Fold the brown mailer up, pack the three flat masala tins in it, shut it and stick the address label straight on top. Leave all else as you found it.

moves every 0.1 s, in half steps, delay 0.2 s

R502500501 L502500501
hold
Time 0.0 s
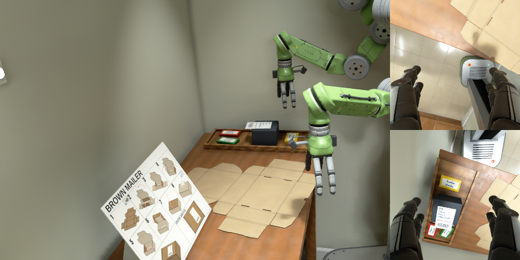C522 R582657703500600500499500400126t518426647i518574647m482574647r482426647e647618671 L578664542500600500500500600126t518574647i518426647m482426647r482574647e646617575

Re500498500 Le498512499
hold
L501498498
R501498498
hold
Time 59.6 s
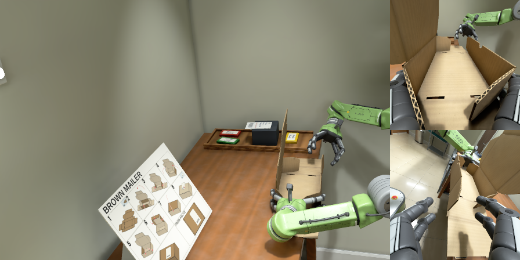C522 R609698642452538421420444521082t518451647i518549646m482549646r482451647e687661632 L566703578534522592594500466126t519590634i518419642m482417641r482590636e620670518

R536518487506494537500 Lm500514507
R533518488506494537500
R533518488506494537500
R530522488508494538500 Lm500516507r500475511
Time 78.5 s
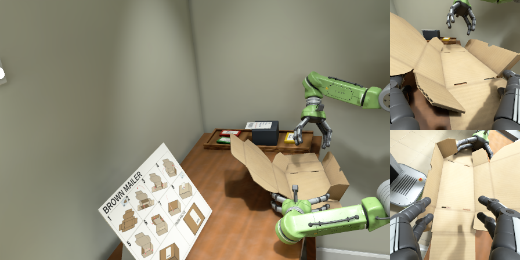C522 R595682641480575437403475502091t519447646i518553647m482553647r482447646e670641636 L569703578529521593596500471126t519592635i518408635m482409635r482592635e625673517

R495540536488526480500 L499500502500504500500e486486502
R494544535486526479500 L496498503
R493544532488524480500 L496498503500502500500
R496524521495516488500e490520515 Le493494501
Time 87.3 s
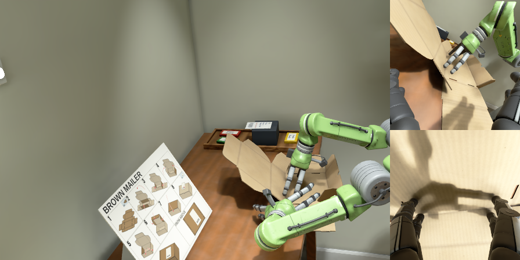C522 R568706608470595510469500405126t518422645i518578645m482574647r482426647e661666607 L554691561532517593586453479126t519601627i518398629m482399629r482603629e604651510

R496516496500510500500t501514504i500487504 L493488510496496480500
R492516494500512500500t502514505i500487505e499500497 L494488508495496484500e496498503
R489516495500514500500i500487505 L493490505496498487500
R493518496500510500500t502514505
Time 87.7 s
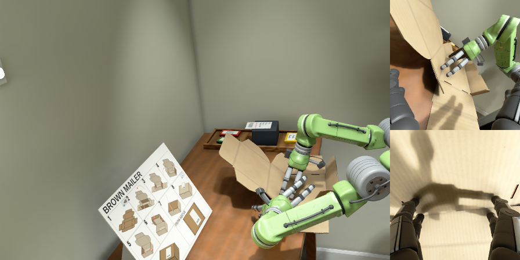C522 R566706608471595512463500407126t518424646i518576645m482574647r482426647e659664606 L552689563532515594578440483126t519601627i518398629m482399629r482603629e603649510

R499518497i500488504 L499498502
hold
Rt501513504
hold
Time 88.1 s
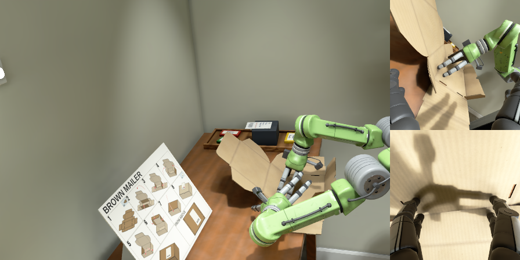C522 R565706607471595513459500409126t518425647i518574647m482574647r482426647e657663606 L551688563532515594575436484126t519601627i518398629m482399629r482603629e602648510

hold
Rt501513504
hold
Rt501513503 L499500502
hold
Rt501513503 L499500502
hold
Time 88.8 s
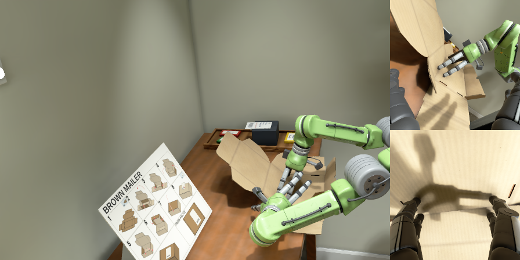C522 R565706607471595513459500409126t518426646i518574647m482574647r482426647e657663606 L551688563532515594576437484126t519601627i518398629m482399629r482603629e601648510

hold
R521498497496502491500
R540480491491500482500t501512504
R546480489488498474500i500494502
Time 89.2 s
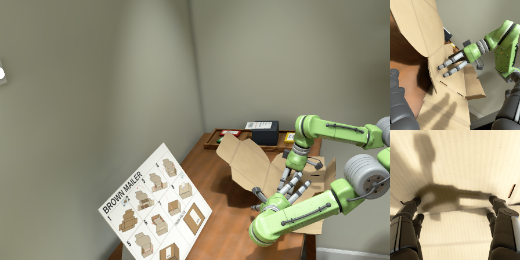C522 R565706607472595513459500409126t518428647i518573647m482574647r482426647e657663606 L551688563532515594576436484126t519601627i518398629m482399629r482603629e601648510

R547490492486500470500t500493499i500505499
R541506494488500471500t499489497i500509497
R531518496489500477500t499490497
R519526498494500486500t499494498i500505498
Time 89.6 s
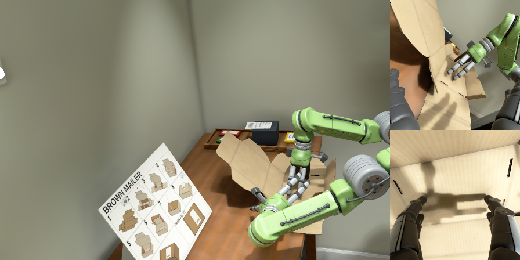C522 R575704604491600504460500408117t519434649i518567649m482574647r482426647e656658607 L550688563532515594575436484126t519601627i518398629m482399629r482603629e601648510

R507530499
R501520498498506499500
R500520496500510500500
R499520493501512498500t501501500i500502499
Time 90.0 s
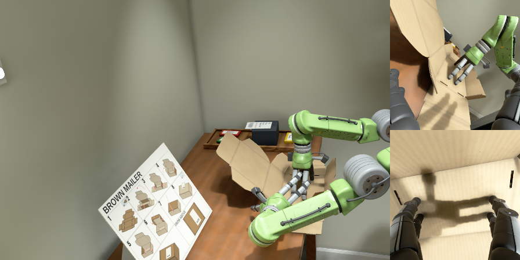C522 R578707603499600500460500409126t518426647i518573647m482574647r482425646e654657607 L551688563532515594576436484126t519601627i518398629m482399629r482603629e601648510

R500520491501512498500
R501518494501510498500t501503501r500503501
Rt501504501
Rt501505502r500504502
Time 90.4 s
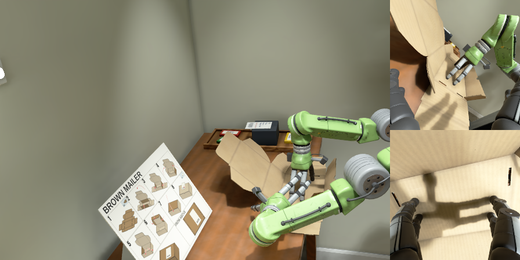C522 R577707602499600500454499411126t518423645i518574646m482574646r482424646e653656607 L551688563532515594576436484126t519601627i518398629m482399629r482603629e601648510

hold
Rt502506502r500505502
Rr500505502
Rt501506503i500500501e501516498 L504500506501498498500e500498500
Rt501506503m500499501r500506503 L514500530502496496500e529530514
R504518497t501507503 L529498555503496495500e551556528
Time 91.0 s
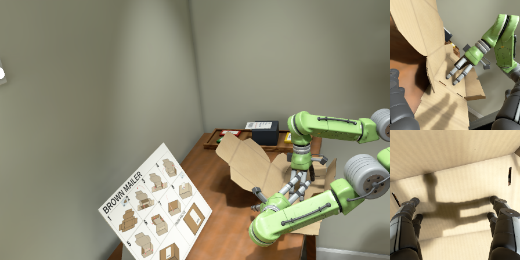C522 R577707602499600500454500411126t519424646i518575646m482575646r482424646e653657607 L551688564531514594575436484126t519601627i518398629m482399629r482603629e601648511

L537496565504498493500
Rr500507502 L536494567505498494500
Rt501507502 L534492566505500494500
L532492561506504496500
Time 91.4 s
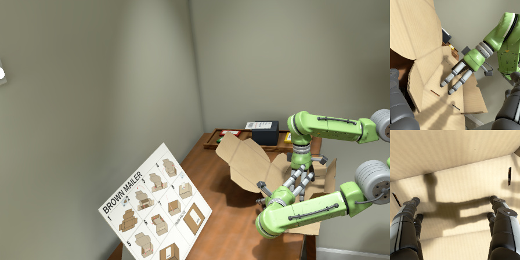C522 R577707602499600500454500411126t519425646i518575647m482575647r482425646e653656607 L557688575530512595573433485126t519601627i518398629m482399629r482603629e610656515

Ri500499500 L529500530506510510500
Rt500508503 L528508498506516523500
Rm500498500r500507503 L528512485505518530500
Ri500499500r500508503 L529514483504520531500
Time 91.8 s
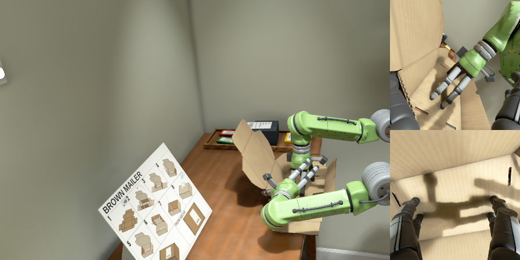C522 R576707602500600500454500411126t519425646i518574647m482574647r482425646e653656607 L564687583535511593576439478126t519601627i518397628m482397628r482603629e616661520

L525514481504522531500
Rt500509503 L521516481504520531500m500502501
Rm500498501r500508503 L519518480504520531500
Ri500498501 L519520480504518531500
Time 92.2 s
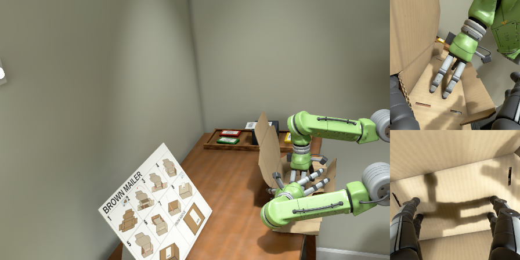C522 R576707602500600500454500411126t519425646i518575646m482575646r482425646e653656607 L569691579544518588585460466126t519601627i518398628m482397628r482603629e616661520

Rt500509503r500509503 L515526483504512533500m500501501
L511532487505508534500m500501501
Rt500509503 L507536490504504536500
Rt500509503m500497502r500508503 L504536493502502537500
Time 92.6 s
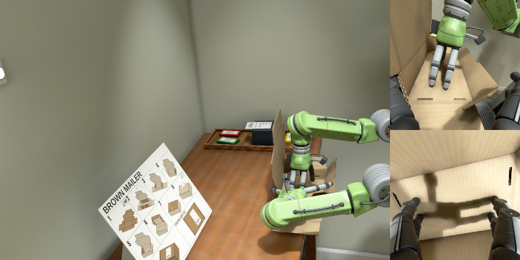C522 R577707602500600500453500412126t518425646i518575646m482575646r482426646e653656607 L572696576547526584588483456126t519601627i518397628m482397628r482603629e617663519

Ri500497502m500496502 L500536496502500537500
Ri500496502 L498534499501498534500
L500524500499498520500m500499500
Rt500510504
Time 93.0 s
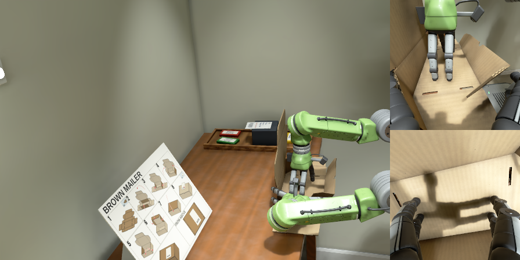C522 R577707602500600500453500412126t518425646i518575646m482575646r482426646e653656607 L572703575539535585590506456126t519601627i518396627m482398629r482603629e622667519

Rm500496502 Li500502502
Li500503502m500501500
Rr500508503
L504510502500494500500
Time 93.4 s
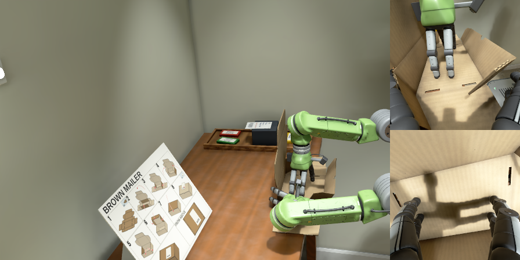C522 R577707602500600500453500412126t518426647i518575646m482575647r482426647e653656607 L571704575536537585590511457126t519601627i518396627m482397629r482603629e624669518

Ri500496501 L503512504502488501500
Rm500496501r500508503 L504512506503486499500i500501501
L503510508504486497500
Rt501510503i500496502 L505508512503484495500
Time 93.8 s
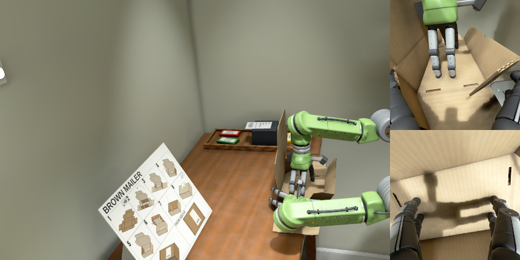C522 R577707602500600500453500412126t518426647i518574646m482575647r482426647e653656607 L571705576530537588592513463126t519601627i518399630m482398629r482603629e628672518

Rm500495502 L507508513503486495500i500499500
Rt501510502 L506508510503492495500
L506510505
Li500504503
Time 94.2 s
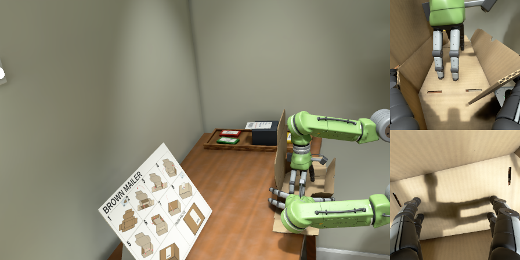C522 R577707602500600500453500412126t518426647i518574647m482574646r482426647e653656607 L570704578523535591595512472126t519601627i518396627m482398629r482603629e632674518

hold
Rt500509503 L504510504i500505504
L499506506503502490500i500503502
L492502507505504485500
Rt500508503m500496501r500507503 L492500507508502484500i500501501
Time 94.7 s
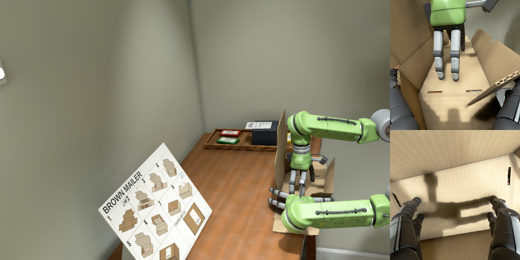C522 R576707602500600500453500412126t519427646i518574647m482574647r482426647e652656607 L570704578522534591595512472126t519601627i518399629m482398629r482603629e633675518

L494494504509500487500i500499500
L499494502511500487500
L499494502508500488500i500499500
Ri500497501m500497502r500507502 L499498502504500491500i500501500
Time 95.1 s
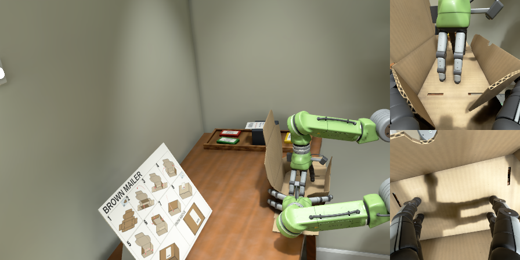C522 R576707602500600500453500412126t519427647i518574647m482574646r482426647e652656607 L569704579527527592596504471126t518601627i518399629m482398629r482603629e628672518

Rt500507503 L500500500502500496500
hold
hold
Rt500507502 Li500501500m500503502r500496502
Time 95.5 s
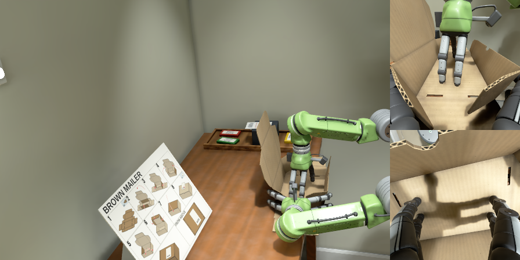C522 R576707602500600500453500412126t519427647i518574647m482574647r482426647e652656607 L569703580529521594596500471126t518601627i518398629m482398629r482603629e626672518

Rm500497501 L502500501i500499500m500510506r500490506
Rt500506502 L503500499t500498501i500502501m500502501r500498501
L503500499t500495504i500507506m500504504r500497503
Rt500506502i500498501r500505502 L503500499t500496503i500510507
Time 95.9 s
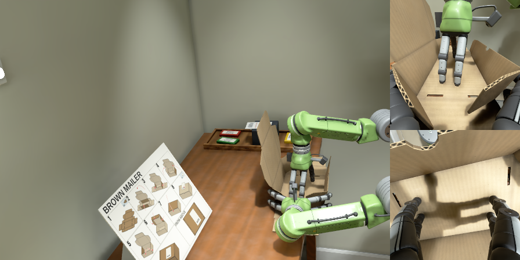C522 R576707602500600500453500412126t518427647i518574647m482574647r482427647e652656607 L569703579529521594596500471126t518601627i518400630m482401631r482598631e626672518

L503500499t500495504i500510507m500505504r500495504
hold
Rt500506502 Li500506504r500497502
Rt500505502 Lt500497502i500506503m500503501r500497501
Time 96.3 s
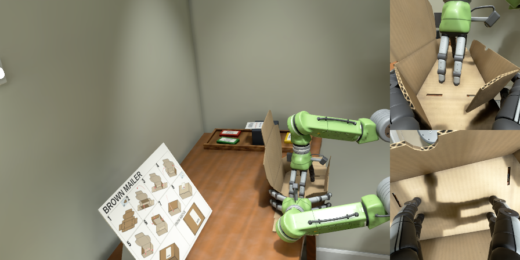C522 R576707602500600500453500412126t518427647i518573647m482574647r482427647e652656607 L569703579528521594596500471126t518597630i518404633m482406635r482594635e626672518

Lt500496503i500507504m500504502r500496502
Rm500498500r500505501 Lt500495504i500508505m500505503r500495503
Rt500505501 Lt500490507i500513507m500510505r500490505
Ri500499500 Lt500490507i500514507m500511505r500488505
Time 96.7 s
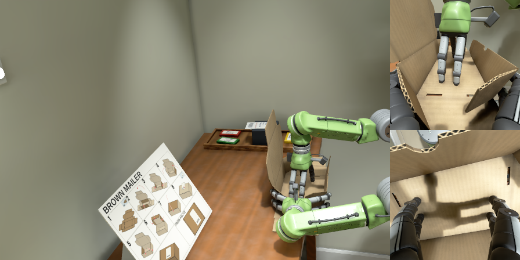C522 R576707602500600500453500412126t518426647i518573647m482573647r482426647e652656607 L569703579529521594596500471126t518596631i518406634m482410637r482591637e626672518

Lt500491506i500515507m500514505r500486505
Rt500505502 Lt500496502i500509504m500510504r500489504
Rm500499501r500504502 Lt500501499i500501501m500506502r500494503
Ri500500501 Lt500501500i500502502m500501501r500499501
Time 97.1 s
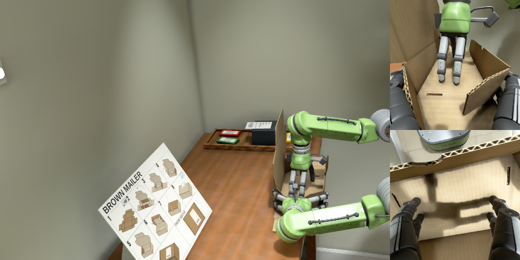C522 R576707602500600500453500412126t518426646i518573646m482573646r482427646e652656607 L569703579528521594596500471126t518586638i518416639m482416639r482585639e626672518

R505502503 Lt500502499i500499500m500498499r500502499
R507462508498500499500t500504502 Lt500502499i500499500m500497498r500502499
R509422522495498502500 Lt500502499i500498499m500497498r500502499
R518406545486502506500t500498499m500501500r500498500 Lm500497498
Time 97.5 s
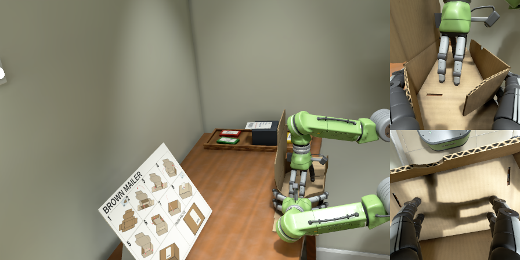C522 R577706602501600500453500412126t518429648i518574647m482574647r482428647e653655607 L569703579528521594596500471126t518588637i518414638m482414638r482587637e627672518

R529418562479510505500t500496499r500497499 Lt500501500
R533438568474516503500t500496499i500500499r500497499 Lr500501499
R529454566471522499500t500498499r500498499 Lt500499500
R525468557472526497500
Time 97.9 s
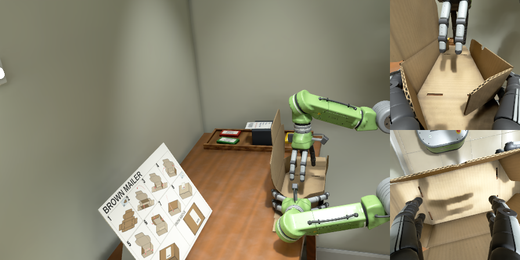C522 R581689612497599488450488414126t518427647i518573647m482574647r482428647e658647615 L569703579529521594596500471126t518591635i518411637m482411636r482589636e627672518

R524480546476526495500i500501500 Lt500498501i500502501r500499500
R523486538479528494500e510490530 Lt500496503i500507504m500504503r500495503
R522490536479528492500 Lt500492505i500512506m500509505r500490506
R520492532478528491500 Lt500490505i500516507m500513506r500487506
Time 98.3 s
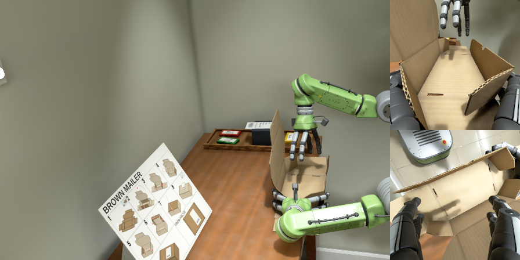C522 R586682623495595469434474430126t518426647i518574646m482574647r482426647e662643623 L569703579529521594596500471126t518591635i518411637m482411636r482590636e627672518

R520496532478528491500 Lt500494503i500510505m500507503r500493504
R520496532479528492500 Lt500501500i500502501m500501500r500498501
R521496530479528492500 Lt500503499i500498499m500498499r500501500
R519498530479528489500 Lt500503498i500497498m500497498r500502499
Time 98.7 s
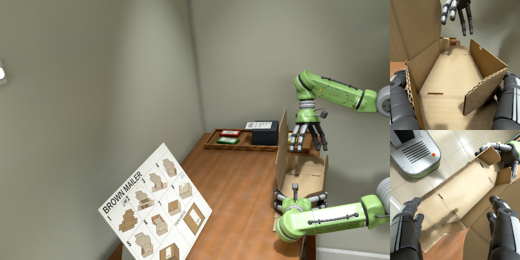C522 R589681629493590457421469448126t518426647i518574647m482574647r482426647e664641627 L569703579529521594596500471126t519585639i518419640m482417640r482586638e627672518

R518498531479528489500 Li500496498m500496498r500502498
R518500531480528490500e509506522 Lt500501499r500502498
R516504530480528490500e507510521 Lm500497498
R514510530481528488500e505504521 Lt500499501i500503502m500500501r500498502
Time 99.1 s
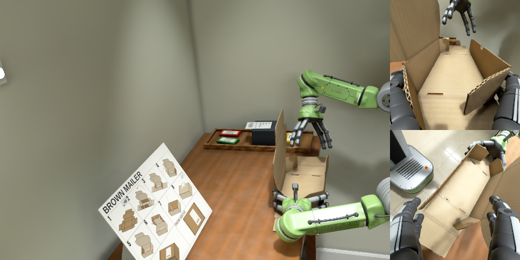C522 R593680636489583445409469472126t518426647i518574647m482574647r482426647e666639632 L569703579529521593596500471126t519589636i518414638m482414638r482589637e627672518

R511514532482528487500e503502521 Lt500496502i500508504m500504502r500494503
R508522533483528485500e499512524 Lt500494504i500510506m500507504r500492505
R505530534487528482500e495522524 Lt500496503i500508505m500504502r500495503e497502501
R501536534488526480500 Lt500498501i500505502m500501500r500498501
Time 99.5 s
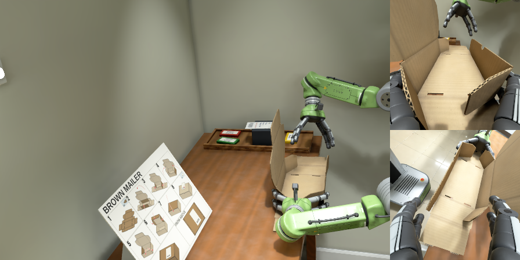C522 R596683644482574436403476500126t518426647i518574647m482574647r482426647e668641638 L569703579529521593596500471126t519589636i518413638m482414638r482588637e627673518

R497542532488526480500 Lt500501499i500501500m500498499r500501500
R496546534488526479500e486518529 Li500499499m500497498r500502499e497496501
R497538528491522482500e487522525 Lt499502499i500498499m500496498r500502499e497494501
R499520515496512491500e494516513 Lm500496498e497494501
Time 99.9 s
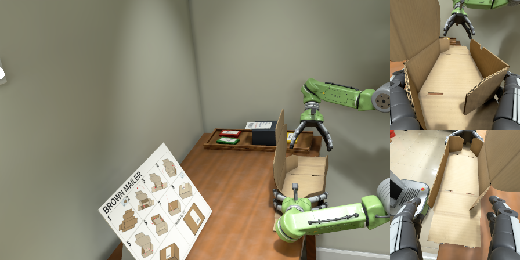C522 R595690650480571432402490519126t518426647i518574647m482574647r482426647e666643642 L569703579529521594596500471126t519588637i518416639m482415639r482588637e627673518

Lt500501499i500499499
R504498497 Li500499500m500498499
Lr500501499
Lt500497502i500505503m500503501r500497502
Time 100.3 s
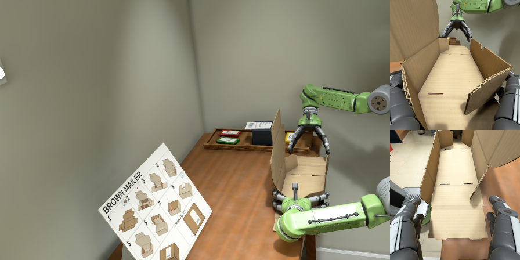C522 R595695654479569431404500529126t518426647i518574647m482574647r482426647e665646645 L569703579529521593596500471126t518591635i518412637m482411637r482590636e627672518

Rt500498499i500502499m500501499r500498499 Lt500494504i500512506m500508504r500492504
Rt500492496i500507496m500507496r500493496 Lt500493504i500513506m500509504r500491505
Rt500487492i500513492m500513492r500487492 Lt500494504i500512506m500507504r500491505
Rt500484489i500517489m500517489r500483489 Li500508504
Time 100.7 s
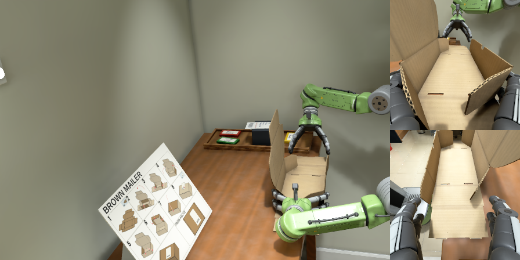C522 R595695654479569431404500529126t518425646i518575646m482575647r482425646e665646645 L569703579529521593596500471126t518588637i518414638m482415638r482588637e627672518

Rt500482486i500519487m500519487r500481487 Li500505502m500504502
Rt500485487i500517488m500517488r500483488 Li500503502
Rt500491492 Lr500494503
Rr500494496
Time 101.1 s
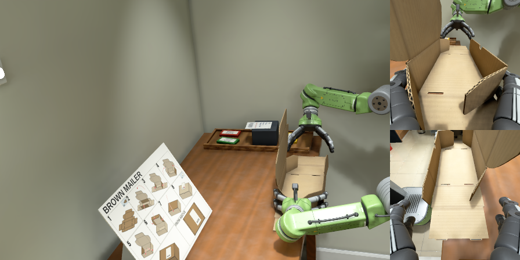C522 R595695654479569431404500529126t518408635i518591636m482591636r482409636e665646645 L569703579529521594596500471126t518586639i518418640m482417640r482586638e627672518

Ri500503498 Li500505502
R501500498t500502501i500498501m500498501r500502501 Lt500499500i500503501m500502501r500497501
R498508481493502501500t500508507i500491505m500491505r500510506 Lt500501499i500501500m500499500r500499500
R494518459484502505500t500513511i500487509m500487509r500513509 Lt500502499i500498499m500498499r500502499
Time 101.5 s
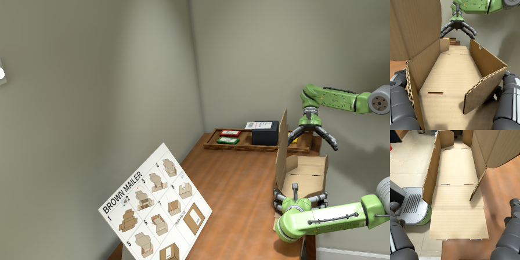C522 R595695654479569431404500529126t518400627i518601629m482600630r482398629e665646645 L569703579529521593596500471126t518586639i518418640m482417640r482586638e627672518

R490526448479500507500t500512510i500487508m500487508r500513508 Lt500502499i500497499m500497499r500502499
R490526448479500507500t500512509i500489508m500489508r500511508 Li500497499m500497499r500502499
R493516465485502504500t500511507i500489507m500489507r500510506 Lt500501499m500497498
R496504485t500511507i500488508m500488507r500512508 Lm500498498
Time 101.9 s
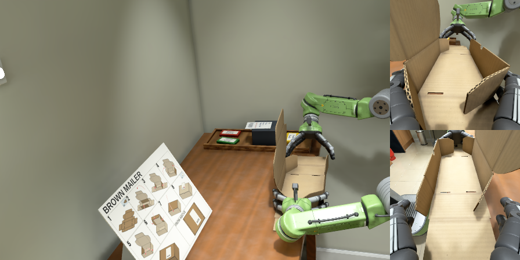C522 R593700644476558422404500529126t518414639i518586639m482586640r482413639e665651643 L569703579529521593596500471126t518589637i518413638m482413638r482589637e627672518

R498498495499500502500t500509505i500487506m500487505r500513506 Lt500501499m500498498
Rt500508503i500487503m500488503r500512504 Li500501500
R499498497t500507501i500487501m500490501r500513501 Lr500501499
Rt500506500i500488500m500488500r500512500 Lt500499501i500502501r500499500
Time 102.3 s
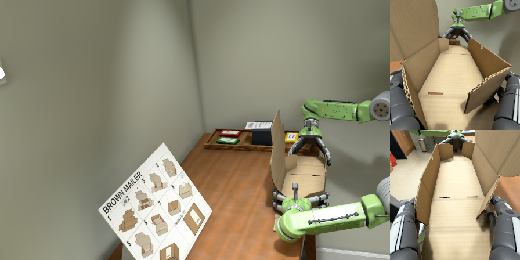C522 R592701642475556421405500530126t518426646i518572647m482571646r482428647e665652642 L569703579529521593596500471126t518590635i518412637m482411636r482589636e627672518

R499498497t500498499i500502500m500489500r500511500 Lt500496502i500505503m500504502r500496502
R499498497t500491498m500489500r500512500 Lt500493504i500510505m500508504r500492504
R497498496t500491498m500488500r500512500 Lm500507504
Rt500502501i500495501m500497501r500503501 Lt500496503r500495503
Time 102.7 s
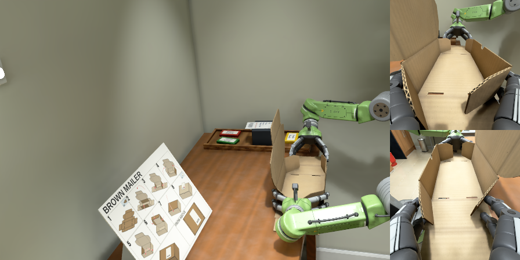C522 R591701641475556421405500530126t518427646i518568647m482557647r482442647e665652642 L569703579529521594596500471126t518588637i518413638m482414638r482588637e627672518

R499498497t500522505i500474504m500482501r500518501 Lt500500501i500504502m500500501r500499501
Rt500534506i500457502m500466497r500534498 Lt500502499i500500501m500498499r500501500
R499500497t500532503i500457500m500464495r500538496 Li500498500m500497499r500502499
Rt500514501i500478500m500484498r500518498 Lt500501499i500498499m500497498r500502499
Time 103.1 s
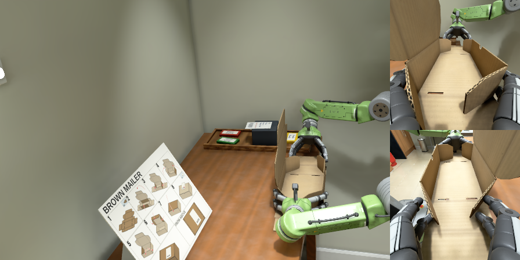C522 R590701641475556421405500530104t518437649i518557649m482545648r482453648e665652642 L569703579528521594596500471126t518587638i518417640m482415639r482587638e627672518

R500498496t500515496i500483493m500487495r500514495 Lt500502498i500499499m500497498r500501499
Rt500514494i500494494m500495498r500504497 Lt500502499
R499500497t500509496i500501497m500500501r500499500 Lm500498499r500501499
R499498497t500495499i500520502m500526504r500475504
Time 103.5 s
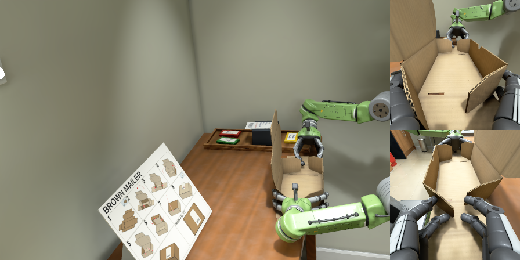C522 R590701641475556421404500530040t518465648i518521645m482515642r482484643e664652642 L569703579528521594596500471126t518590636i518411637m482412637r482589637e627672518

Rt500484500i500524503m500531504r500470504 Li500502501
Rt501483500i500519501
R501500498t501487499m500513500 Li500501501
Rt501493500r500495500
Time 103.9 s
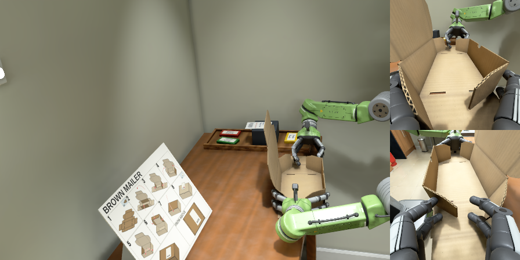C522 R590701641475556421404500530073t518453646i518542647m482542647r482458647e664652642 L569703579529521594596500471126t518592635i518411636m482411636r482589636e627672518

R501498498i500502500 Lr500501500
R503498499t500501500 Lm500499500
Rt500503500
Rt500505500
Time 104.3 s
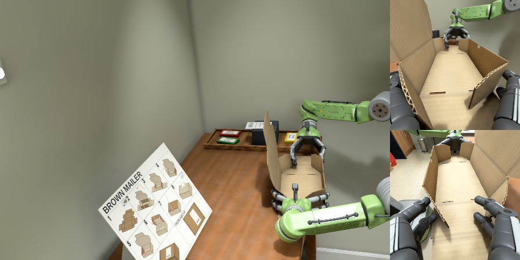C522 R590701641475556421404500530084t519446646i518546647m482546647r482454647e664652642 L569703579529521594596500471126t518592635i518410636m482410636r482590636e627672518

R501498498t500505501
Rt500505501 Lt500499500
R500498496t500505501 Li500502501
hold
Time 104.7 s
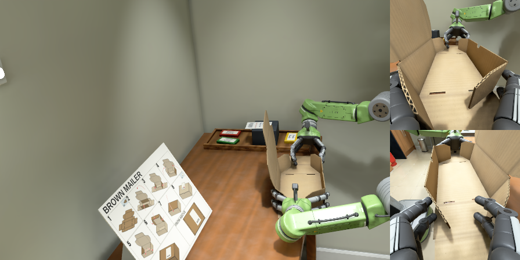C522 R590701641475556421404500530080t519450646i518546647m482546647r482454647e664652642 L569703579528521594596500471126t518591636i518410636m482409636r482591636e627672518

Rt499504500
R499500497 Lt500499501i500503502m500501500r500499500
Lt500498501i500505503m500503501r500497501
R500498496
